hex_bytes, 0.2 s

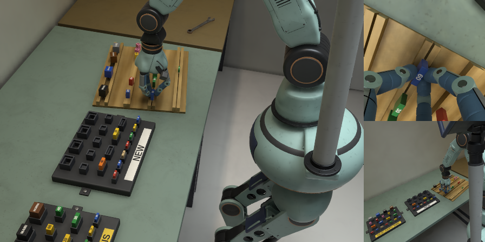R -40 817 1081, -1 100 -1, -100 -1 7, 5, tips 0 -18 146, 6 3 147, -6 3 147. Base. Camera 864, 4 65 76, 100 -7 0

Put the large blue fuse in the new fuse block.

80F80E77A800800800C938008D776970D7726D88F97786D6800800800
